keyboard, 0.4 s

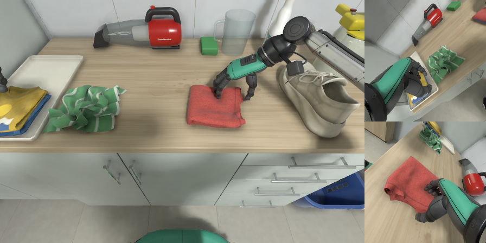R 161 387 395, 3 100 0, -99 3 15, 74, tips 15 3 124, 21 92 125, 4 92 125, -13 91 122, -28 92 108. L -363 232 240, 0 100 -1, -15 -1 -99, 17, tips 15 -24 124, 15 -69 125, 7 -43 74, -10 -40 66, -21 -39 60. Base. Head 0 46. Camera 1292, 0 80 60, 100 0 0

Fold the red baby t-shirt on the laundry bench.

R> r14 x2 index 0 -1 0 middle 0 -1 0
